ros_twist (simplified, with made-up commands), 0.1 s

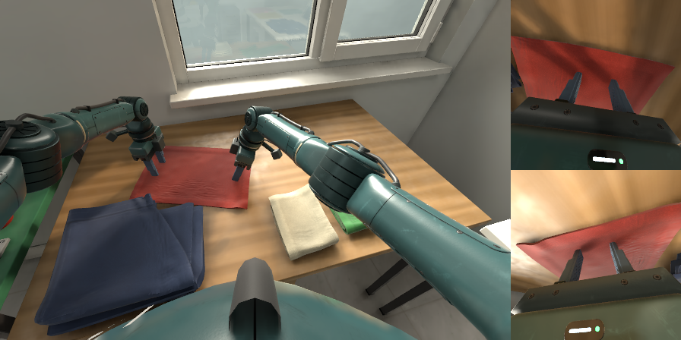R 604 57 780, 3 33 -94, -100 10 0, 50. L 625 318 781, 0 -1 -100, 100 -9 0, 51. Base. Head 0 46. Camera 110 0 1290, 70 0 -72, 0 -100 0

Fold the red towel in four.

right_twist: {linear: {x: -0.001, y: 0.003, z: -0.014}, angular: {x: 0.00, y: 0.00, z: 0.00}}
right_gripper: {position: 0.050}
left_twist: {linear: {x: 0.000, y: 0.000, z: -0.015}, angular: {x: 0.00, y: 0.00, z: 0.00}}
left_gripper: {position: 0.051}
cmd_vel: {linear: {x: 0.000, y: 0.000}, angular: {z: 0.00}}
head: {pan: 0.00, tilt: 0.00}
